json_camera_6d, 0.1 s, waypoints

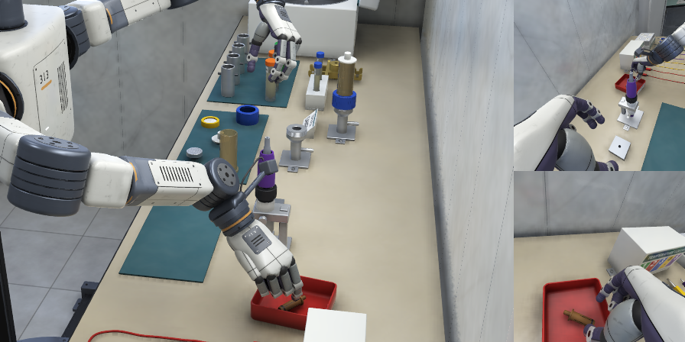R 48 198 1400, 25 74 63, 60 39 -70, 22, tips 15 21 125, 15 72 125, 6 44 74, -10 40 66, -21 39 59. L 14 -203 1668, -32 93 19, -67 -36 65, 56, tips 16 -11 124, 24 -82 125, 6 -82 125, -10 -40 66, -21 -39 59. Camera 897, 2 -88 -47
{"right": {"position": [0.048, 0.198, 1.400], "rotation": [0.762, -0.551, 0.341, 0.597, 0.392, -0.700], "gripper": 0.022, "thumb": [0.015, 0.021, 0.125], "index": [0.015, 0.072, 0.125], "middle": [0.006, 0.044, 0.074], "ring": [-0.010, 0.040, 0.066], "little": [-0.021, 0.039, 0.059]}, "left": {"position": [0.014, -0.203, 1.668], "rotation": [-0.673, -0.086, -0.734, -0.665, -0.363, 0.653], "gripper": 0.056, "thumb": [0.016, -0.011, 0.124], "index": [0.024, -0.082, 0.125], "middle": [0.006, -0.082, 0.125], "ring": [-0.010, -0.040, 0.066], "little": [-0.021, -0.039, 0.059]}}

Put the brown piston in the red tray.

{"right": {"position": [0.049, 0.170, 1.384], "rotation": [0.762, -0.549, 0.343, 0.597, 0.392, -0.699], "gripper": 0.021, "thumb": [0.015, 0.021, 0.125], "index": [0.015, 0.072, 0.125], "middle": [0.007, 0.044, 0.074], "ring": [-0.010, 0.041, 0.066], "little": [-0.021, 0.039, 0.060]}, "left": {"position": [0.014, -0.204, 1.668], "rotation": [-0.674, -0.087, -0.734, -0.663, -0.367, 0.652], "gripper": 0.056, "thumb": [0.016, -0.011, 0.124], "index": [0.024, -0.082, 0.125], "middle": [0.006, -0.082, 0.125], "ring": [-0.010, -0.040, 0.065], "little": [-0.021, -0.039, 0.059]}}
